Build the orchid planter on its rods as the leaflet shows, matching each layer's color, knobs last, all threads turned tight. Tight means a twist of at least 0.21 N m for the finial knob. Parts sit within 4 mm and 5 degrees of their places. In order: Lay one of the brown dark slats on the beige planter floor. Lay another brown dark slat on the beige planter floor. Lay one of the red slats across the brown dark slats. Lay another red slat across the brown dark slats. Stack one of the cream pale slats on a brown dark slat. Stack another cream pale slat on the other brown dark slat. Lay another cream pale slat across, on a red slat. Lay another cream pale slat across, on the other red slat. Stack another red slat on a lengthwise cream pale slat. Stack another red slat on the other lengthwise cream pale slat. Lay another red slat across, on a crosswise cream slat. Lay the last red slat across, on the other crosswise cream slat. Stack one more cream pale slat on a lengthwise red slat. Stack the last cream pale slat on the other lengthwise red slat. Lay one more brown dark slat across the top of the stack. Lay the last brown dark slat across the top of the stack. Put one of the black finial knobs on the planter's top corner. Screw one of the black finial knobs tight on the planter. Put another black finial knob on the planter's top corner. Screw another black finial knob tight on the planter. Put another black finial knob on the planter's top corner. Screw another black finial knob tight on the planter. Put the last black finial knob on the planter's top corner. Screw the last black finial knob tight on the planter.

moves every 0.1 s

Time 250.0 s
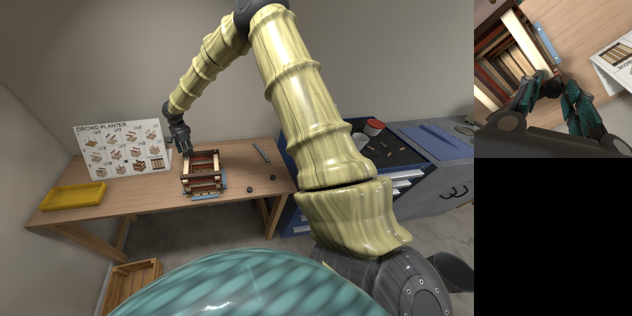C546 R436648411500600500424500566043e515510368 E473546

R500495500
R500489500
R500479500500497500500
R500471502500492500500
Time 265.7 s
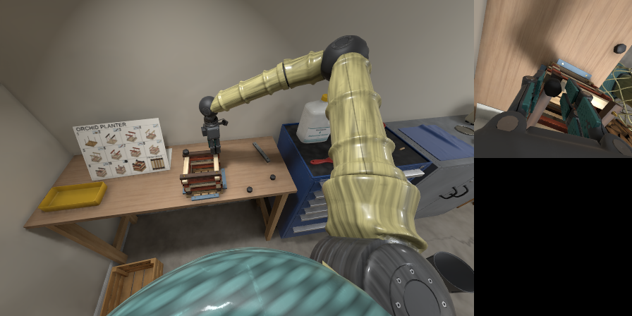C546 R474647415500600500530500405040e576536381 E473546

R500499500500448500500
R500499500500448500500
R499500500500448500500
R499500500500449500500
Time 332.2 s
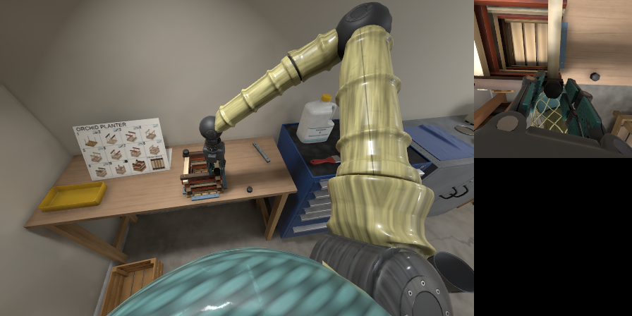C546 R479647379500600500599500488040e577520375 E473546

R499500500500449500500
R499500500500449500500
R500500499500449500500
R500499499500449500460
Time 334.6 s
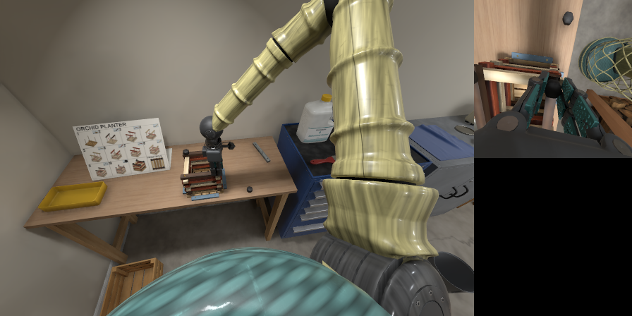C546 R479647379500600500490500400027e558500367 E473546

R499502499500553500500
R499502499500554500500e468479486
R499502499500555499500
R499502500500556499500
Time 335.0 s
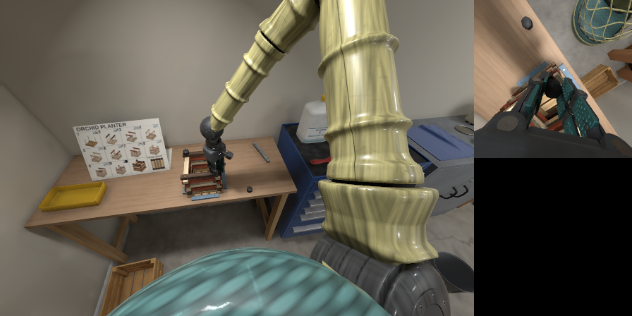C546 R479648379499600500429499430027e546492362 E473546

R499501500501556499500
R499501500501556499500e456481478
R499501500501555499500
R500501501501542499500
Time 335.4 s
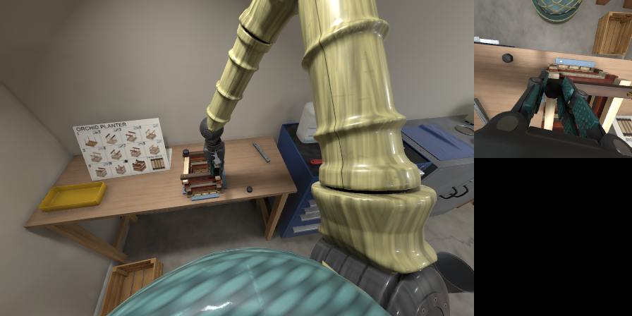C546 R479648378499600500400499504027e531484354 E473546

R500501501501525499500
R500501501500515500500
R500501500500512500500
R500501500500512500500
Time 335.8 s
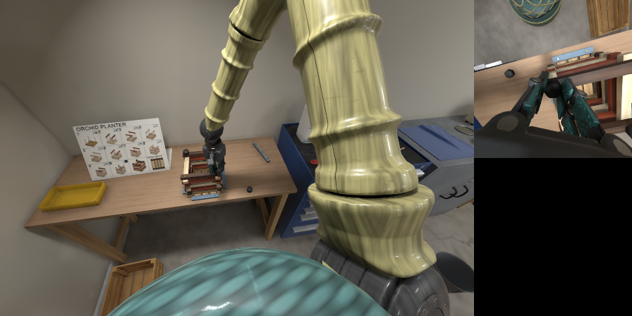C546 R478648378500600500409500540026e526483351 E473546

R500501500500512500500
R500501500500511500500e495499499
R500500500500497500500
hold
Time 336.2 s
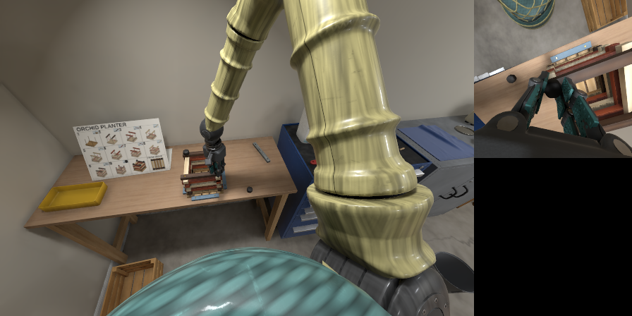C546 R479648378500600500412500548026e525483351 E473546

hold
hold
hold
R500500500500501500500
R500500500500503500500
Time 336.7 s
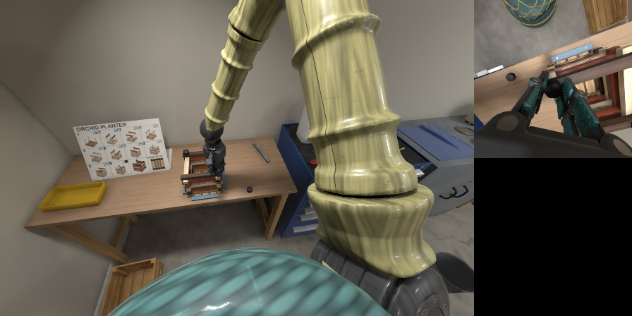C546 R479648378500600500411500546026e526483351 E473546

hold
hold
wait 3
R500500500500502500500
R500500500500503500500
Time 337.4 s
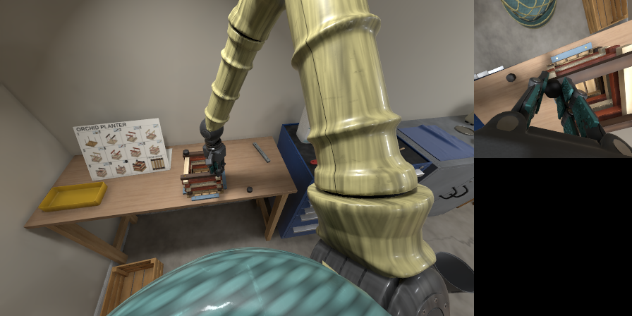C546 R479648378500600500412500548026e526483351 E473546

hold
hold
hold
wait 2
R500500500500502500516
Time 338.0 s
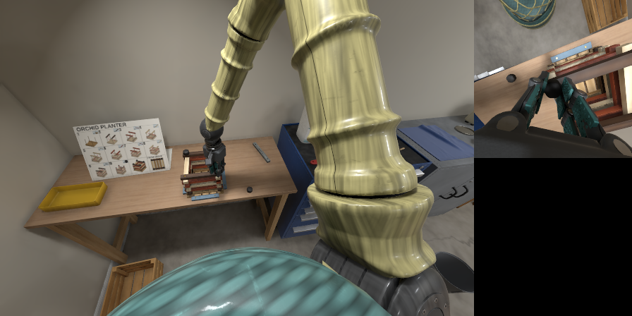C546 R479648378499600500413500549026e525483351 E473546

hold
hold
hold
R499497499
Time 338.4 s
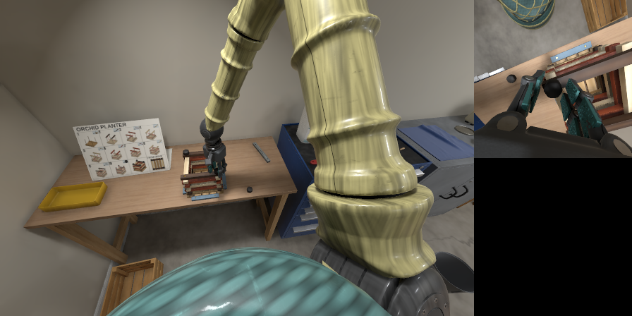C546 R479648378500600500413500550042e525483351 E473546

R499492499
R501483500500498500500e509489490
R503472500500495500500e520484487
R512469500500485500500e539485491
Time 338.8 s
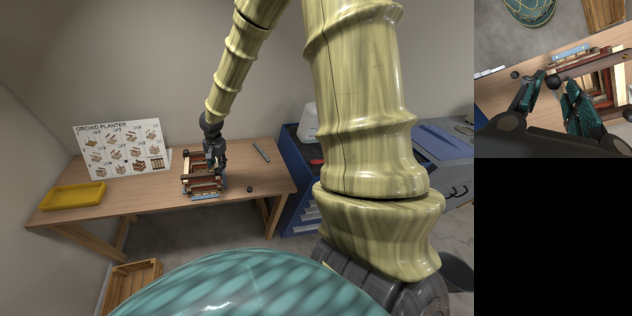C546 R480639378499600500410500544042e530478347 E473546

R528474499500469500500
R538493500500457500500
R539517501500453500500
R534536501499452499500
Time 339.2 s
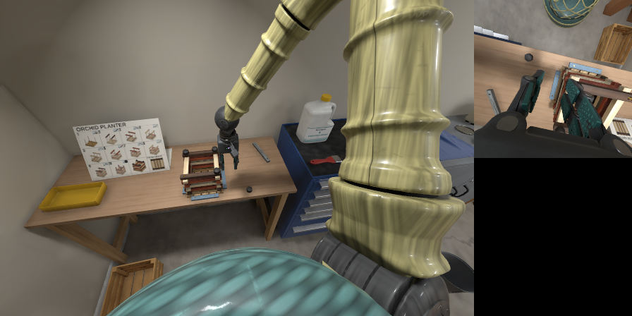C546 R495639379499600500401499483042e554480351 E473546

R529543501499451499500e528534530
R529544500500451500500
R530543499501452500500
R529542499500453500500
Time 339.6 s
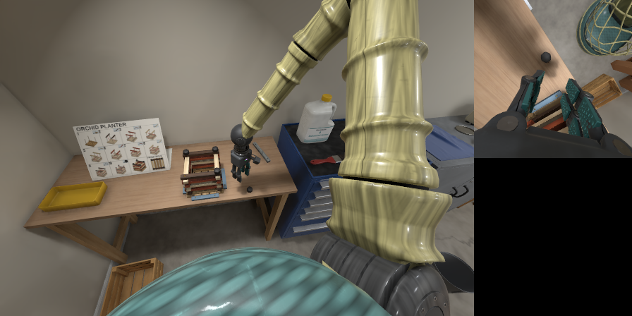C546 R508659379500600500438500421042e566495363 E473546

R527541500500454500500e515532520
R524537500500459500500e509527516
R520530499500466500500e506521512
R514521499501474500500
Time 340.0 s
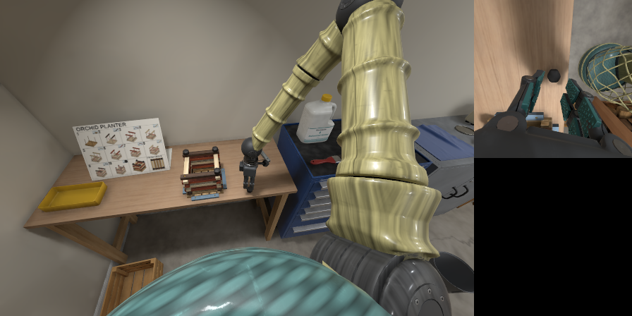C546 R517673379500600499487499401042e571508370 E473546

R510513500501484500500
R505507500500492500500
R501503500500497500500
hold
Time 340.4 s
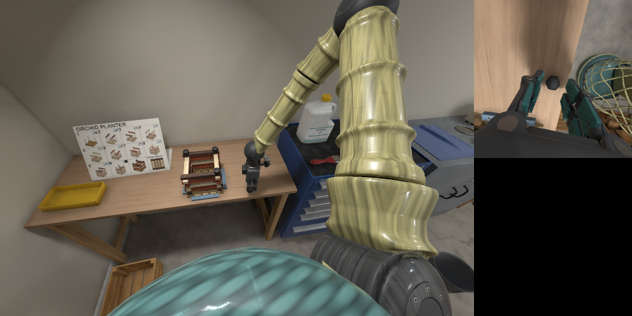C546 R520677379500600500503500400042e572511371 E473546

hold
R500499499
hold
hold
hold
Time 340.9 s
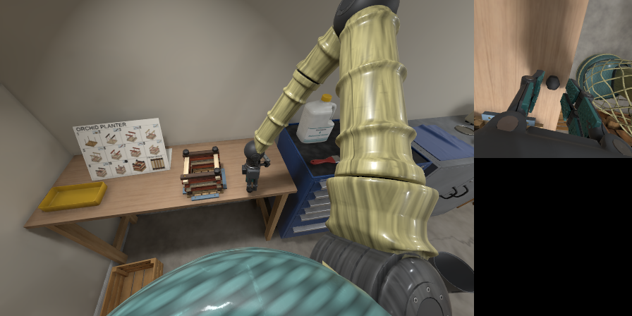C546 R520677379500600500503500400042e572511371 E473546

hold
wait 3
R498504499
R496508498
R496510498
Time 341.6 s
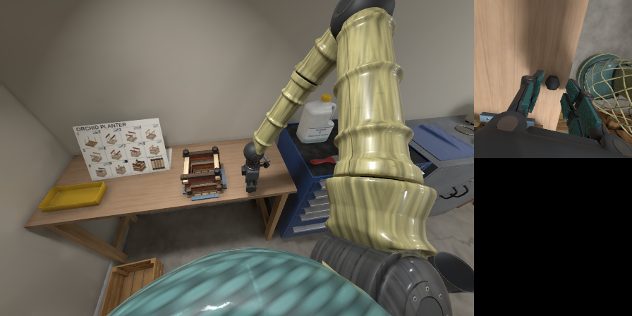C546 R519679378500600500503500400042e570512373 E473546

R497510499
R498513499
R499515499
R500512499
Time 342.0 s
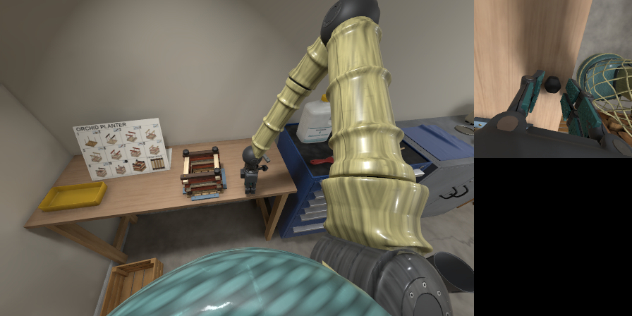C546 R518684378500600500502500400042e567517375 E473546

R500506500
hold
R500500499
hold
